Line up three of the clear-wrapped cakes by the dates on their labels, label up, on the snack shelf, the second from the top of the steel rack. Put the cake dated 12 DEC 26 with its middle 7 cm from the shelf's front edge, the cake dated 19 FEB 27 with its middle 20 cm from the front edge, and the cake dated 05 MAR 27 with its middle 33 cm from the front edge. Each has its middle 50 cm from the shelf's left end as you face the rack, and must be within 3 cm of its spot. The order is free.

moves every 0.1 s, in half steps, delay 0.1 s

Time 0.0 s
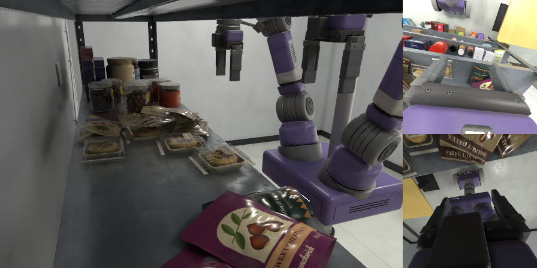C519 R519537478500600500469500595094e564496535 L558528395500600500531500405094e623496422

hold
R500500511 L497504501497508501500
R500500526 L494510504495520502493
R500500541 L490516509492534503500
R499500552 L485520513488546503494
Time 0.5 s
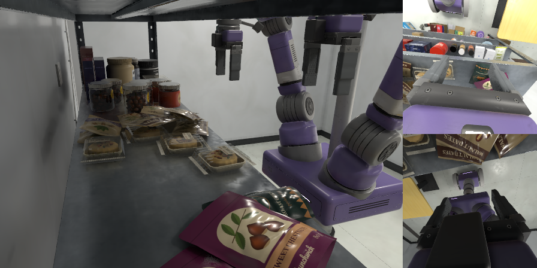C519 R519537482500600500469500595094e565496537 L557529396499600497521498402087e624496423

R500500555 L481524514485552504500
R500500555 L479524513484556506495
R500500546 L480524511483556504500
R499500532 L480524511483556504496
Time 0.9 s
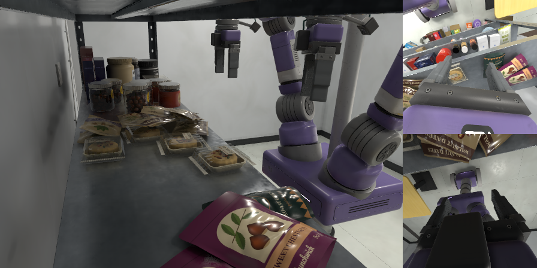C519 R519537493500600500469500595094e569496544 L553534399492599488482487403077e627496425

R498500519 L476524511484556502500
L476522511482556501495
L476522511480556500500
L476522511480554502495
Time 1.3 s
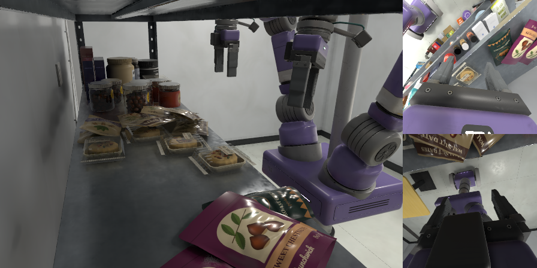C519 R519537497500600500469500595094e571496547 L548539401485597479444474421068e630496425

L473522512480554500500
R502500501 L471522511478554499500
R500500500 L471520511478554499500
L471520511477554499500
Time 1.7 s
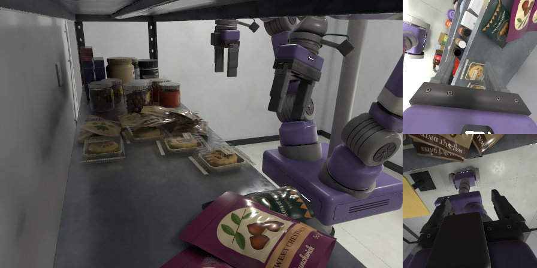C519 R519537497500600500469500595094e571496547 L542544404475593473418465455063e631496426

L469518511477554499500
L468518512476552496500
L467518512475552498500
L467518512475552498500
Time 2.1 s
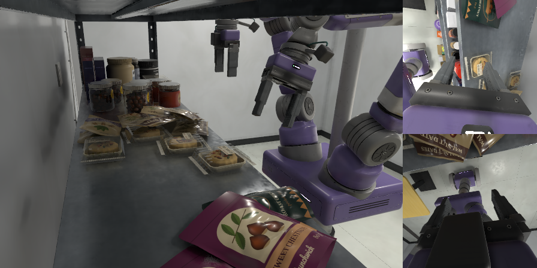C519 R519537497500600500469500595094e571496547 L536548406465588468407462498063e631497425

L467518512473552497500
L465518511471552496500
L465516511471550496500
L463514510470550498500
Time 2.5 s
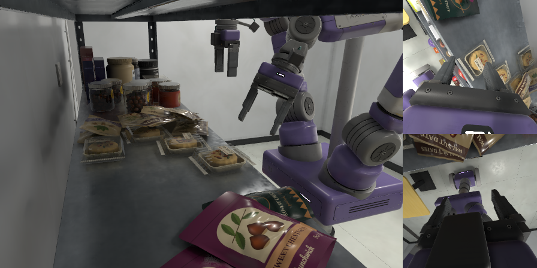C519 R519537497500600500469500595094e571496547 L528552409454582466414469541063e630496424

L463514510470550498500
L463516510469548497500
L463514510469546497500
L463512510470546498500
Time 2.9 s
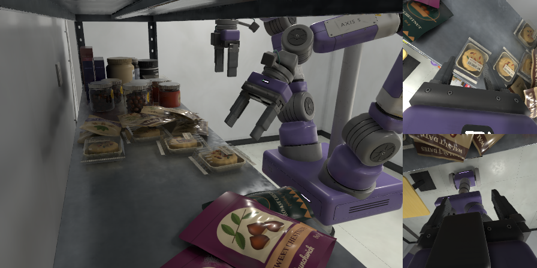C519 R519537497500600500469500595094e571496547 L520556411444576467435485575063e627496423

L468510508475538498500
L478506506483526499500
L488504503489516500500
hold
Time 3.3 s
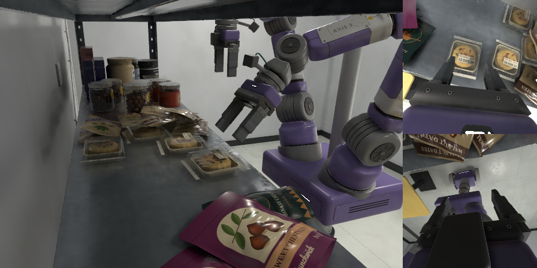C519 R519537497500600500469500595094e571496547 L514557413437571470456499590063e623496422

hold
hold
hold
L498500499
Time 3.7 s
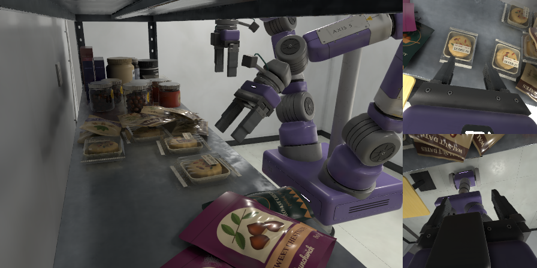C519 R519537497500600500469500595094e571496547 L514558413436571470458500591063e623496422

L488502488
L475506472
L464508458500502500500
L457510453
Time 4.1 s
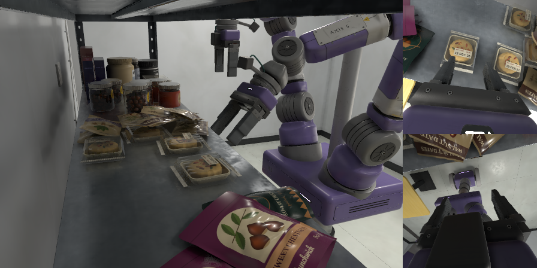C519 R519537497500600500469500595094e571496547 L510558409436571470458500591063e620496421

L455510452500502500500
L459510454499504502500
L469516465
L481522479
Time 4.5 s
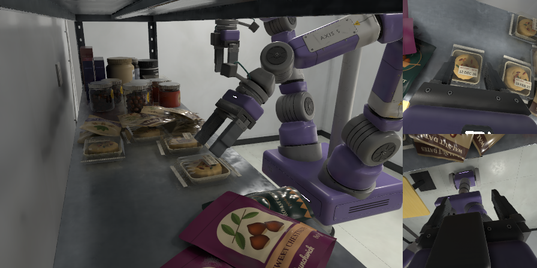C519 R519537497500600500469500595094e571496547 L501561399435571472460500592063e611497418

L491526490500500500500
L497526497
L500516500
L504506500
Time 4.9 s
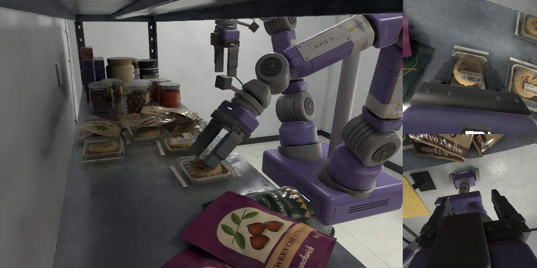C519 R519537497500600500469500595094e571496547 L499566397435571472460500592063e607498417

L520504498500502500497
L540504498500504500500
L559504495501506498500
L568504495501506498500
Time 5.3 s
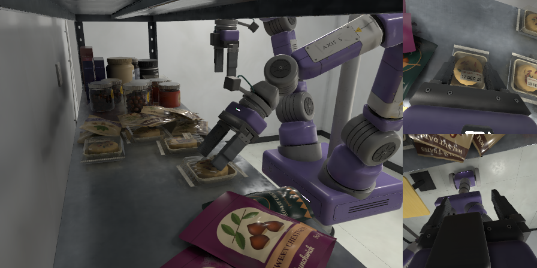C519 R518537497500600500469500595094e571496547 L504566396434570473462500593063e611497417

L557504494501504498500
L541504496501504498500
L521504496
hold
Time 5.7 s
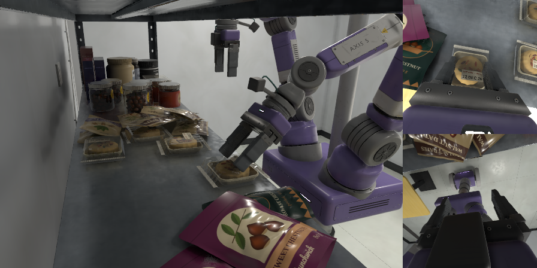C519 R519537497500600500469500595094e571496547 L515566395433570476466500594060e622497420

hold
hold
L502502501
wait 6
L504482502498500504500
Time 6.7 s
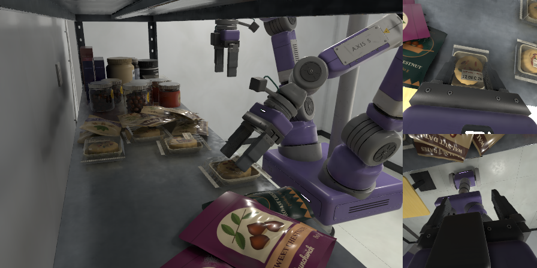C519 R519537497500600500469500595094e571496547 L515566395433571476466500594060e623497420

L498460504497500507500
L471456516495500511500
L440466528497502512500
L415482535499502508500
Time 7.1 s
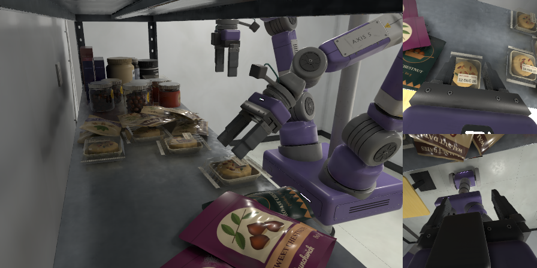C519 R519537497500600500469500595094e571496547 L511559398429566474466500594060e624497421

L404492539498502506500
L401498542
L403498543498502504500
L403498543498502506500
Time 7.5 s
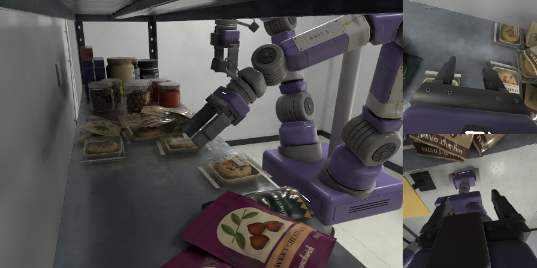C519 R519537497500600500469500595094e571496547 L491558406427563474467500594060e608498418

L403498543498502506500
L403498543498502506500
L403498543499502506500
L404498541498502506500
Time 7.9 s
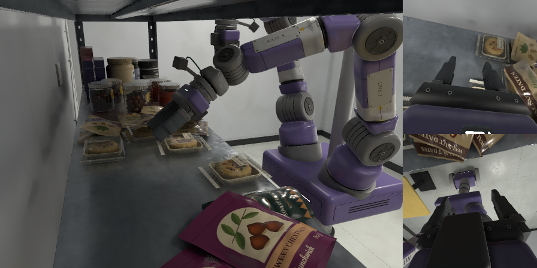C519 R519537497500600500469500595094e571496547 L470557416424560475468500595060e588502418

L404498541498502506500
L411498540498502506500
L422500534498502504500
L441498525498502504500
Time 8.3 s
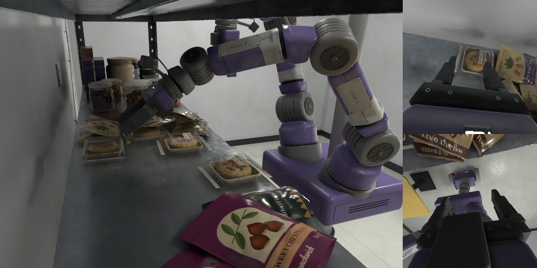C519 R519537497500600500469500595094e571496547 L450557424422557475469500595060e570511422

L460498517
L480498506
hold
L500498500
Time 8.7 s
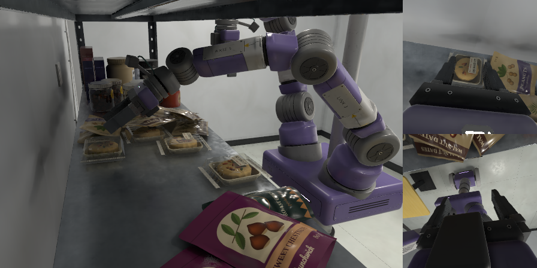C519 R519537497500600500469500595094e571496547 L442557427421556475470500595060e561516426

hold
L498502499
L491510496502502494500
L484520491505502489500
L479528489504500486500
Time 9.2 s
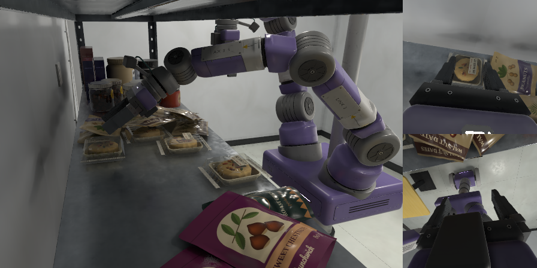C519 R519537497500600500469500595094e571496547 L441558427423559476471500596060e560517426

L478532490504500486500
L485532495504500491500
L494528498502500496500
L500516500
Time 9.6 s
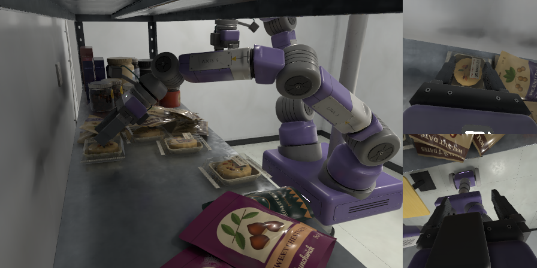C519 R519537497500600500469500595094e571496547 L437565425428565478471500596060e554525425

L502508496
L506506481
L511504459
L516504437501498498500
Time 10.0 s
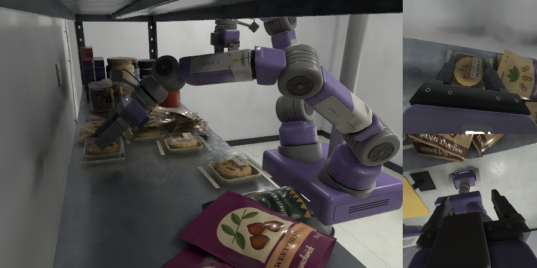C519 R519537497500600500469500595094e571496547 L438566423427565478471500596060e554525424

L521504422501496498500
L523504416
L524504415498496499500
L524504415
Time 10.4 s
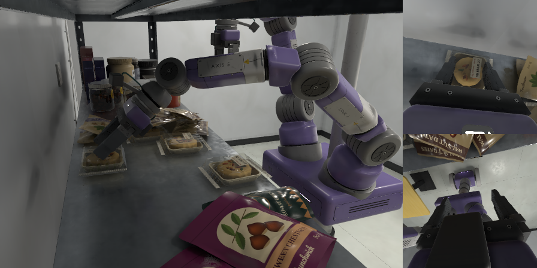C519 R519537497500600500469500595094e571496547 L442566407428565477469499595060e559523417

L525504413
L525504413501496498500
L524504415
L522504418
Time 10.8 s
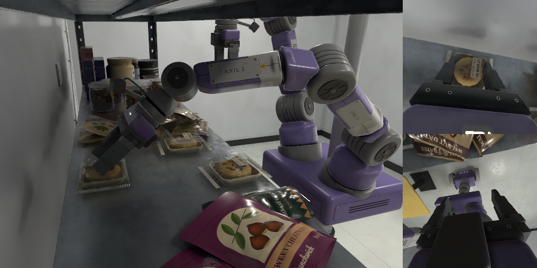C519 R519537497500600500469500595094e571496547 L447566390429566476467499594060e563523409

L522504424498498499500
L517504440
L512504457500498500500
L506504476
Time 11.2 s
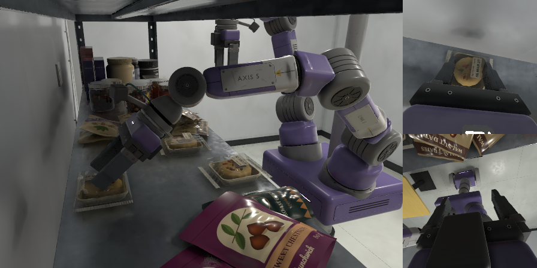C519 R519537497500600500469500595094e571496547 L451566376429565475466500594060e567525403

hold
hold
hold
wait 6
L503482499498498504500
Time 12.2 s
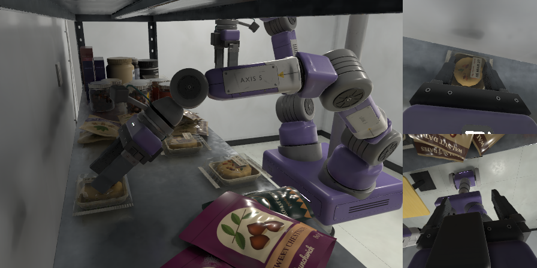C519 R519537497500600500469500595094e571496547 L452566374429565475466500594060e567526402

L507460505496498509500
L521454531496500509500
L540466559498502506500e552446516
L553480580499502502500
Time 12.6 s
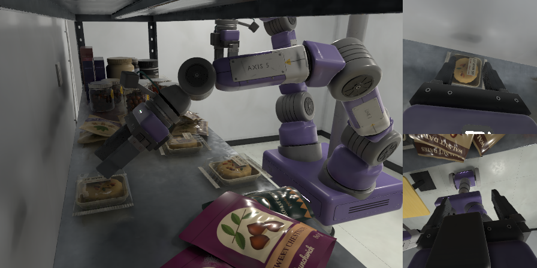C519 R519537497500600500469500595094e571496547 L455559379425561473466500594060e571520403

L557494590502504496500
L560502594
L560502592501502494500
L560502594501502494500
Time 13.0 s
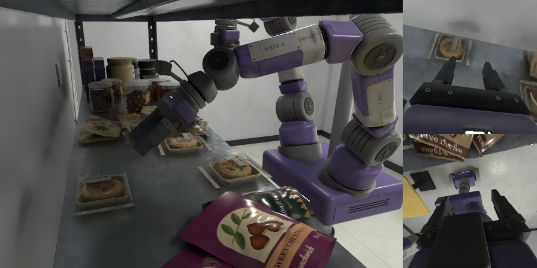C519 R519537497500600500469500595094e571496547 L467557398426562475468500595060e583508410

L560502594502502494500
L558502593503502493500
L559502591503504493500
L554502587502504494500
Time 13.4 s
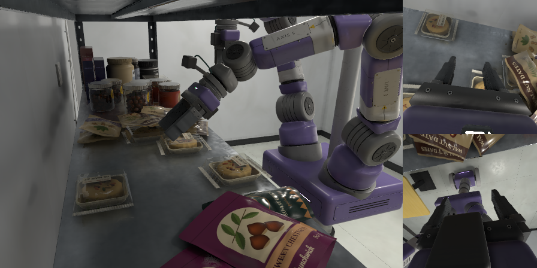C519 R519537497500600500469500595094e571496547 L480558418428565477469500595060e593501416

L549502578502502496500
L537502560500502496500
L524500539
L511500520501500498500
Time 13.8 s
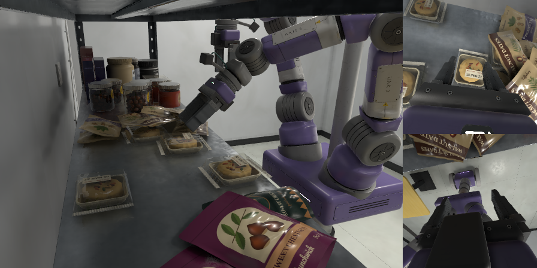C519 R519537497500600500469500595094e571496547 L490558433429567478471500596060e599498420

hold
hold
hold
L490510498502500496500
L480522496502500494500
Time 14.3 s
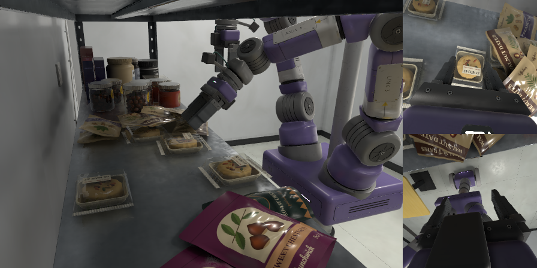C519 R519537497500600500469500595094e571496547 L491558435430568478471500596060e599498421

L474530495502502494500
L477530497502502496500
L488526497
L496522498
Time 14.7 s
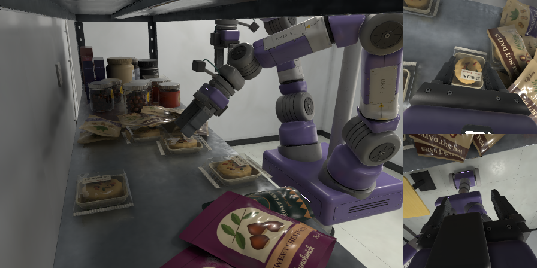C519 R519537497500600500469500595094e571496547 L486563434432571480472500596060e593500420

L500514500
L496506498
L483504493501498498500
L467504481501496498500
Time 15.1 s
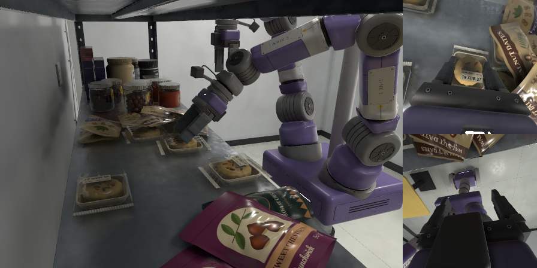C519 R519537497500600500469500595094e571496547 L486566434432570480472500596060e591500419

L452504466500494500500
R498500499 L446506453500494500500
L452504440500494500500
L466504428500494500500
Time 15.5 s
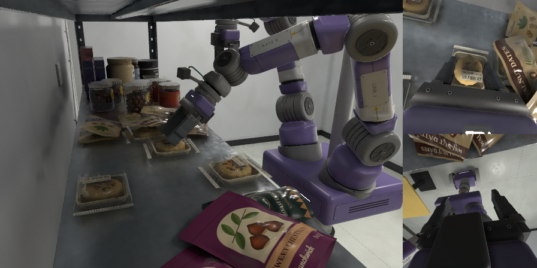C519 R519537497500600500469500595094e571496547 L477566428433571478468500595060e585504418

L485504419
L501504418498498499500
L514504417
L522504418
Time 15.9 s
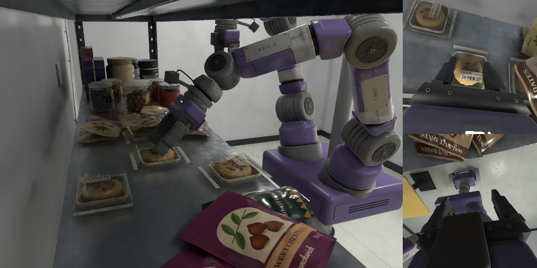C519 R519537497500600500469500595094e571496547 L473566412433571476466500594060e583506414

L527504418
L528504421
L526504426
L524504434
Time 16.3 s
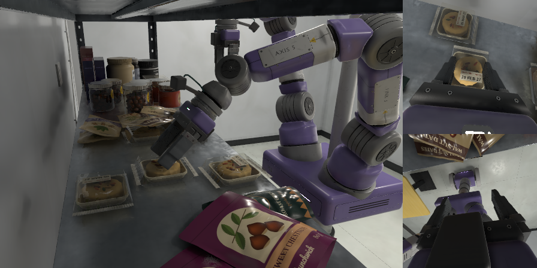C519 R519537497500600500469500595094e571496547 L478566396433570476466500594060e589506409

L519504447
L513504460
L508504477
hold
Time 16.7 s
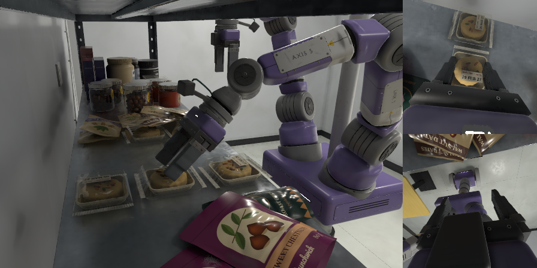C519 R519537497500600500469500595094e571496547 L481566385433570476466500594060e593506407

hold
hold
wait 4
L501482498498500506500
L509462500494498513500
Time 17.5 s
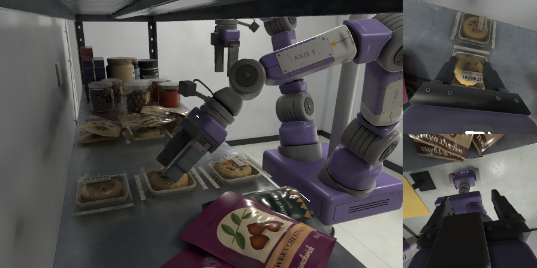C519 R519537497500600500469500595094e571496547 L482566384433570476466500594060e593506406

L535454511494498513500
L565460522498498506500
L590474528501496498500
L603488534503496493510
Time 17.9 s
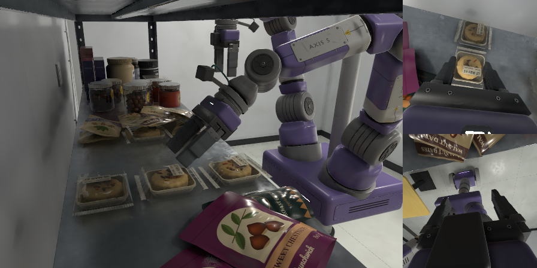C519 R519537497500600500469500595094e571496547 L489558386429565473465500594060e603501411

L607492535504496491500
L607492535504496491521
L609494534503496493500
L608492534502498494509
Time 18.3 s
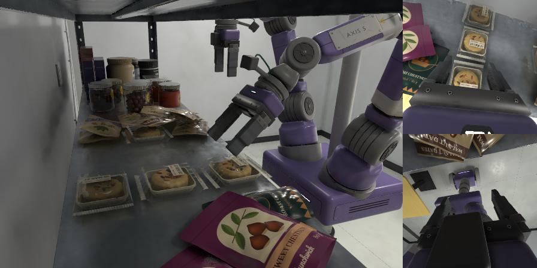C519 R519537497500600500469500595094e571496547 L512555393433569472462500592081e623496423

L601492533502498494500e592510560
L591494531502498494503
L568496523502498494500
L546496515e547518507
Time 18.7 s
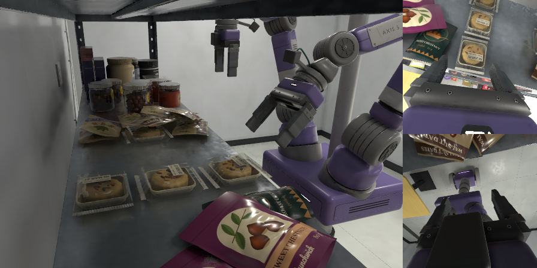C519 R519537497500600500469500595094e571496547 L534554401435571471460500592093e643498436

L523498508e526512496
hold
L500502500
hold
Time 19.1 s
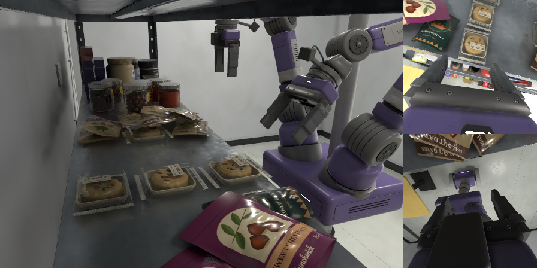C519 R519537497500600500469500595094e571496547 L540553403436572472459500591093e649500437

L500500500
hold
hold
hold
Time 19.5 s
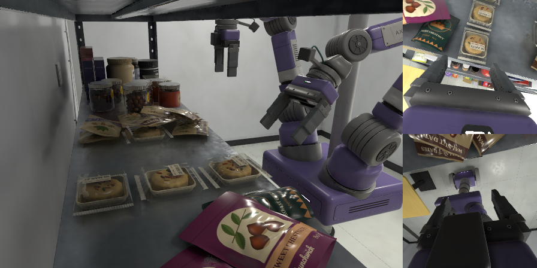C519 R519537497500600500469500595094e571496547 L540553403437572472459500591093e649500437

hold
hold
hold
hold
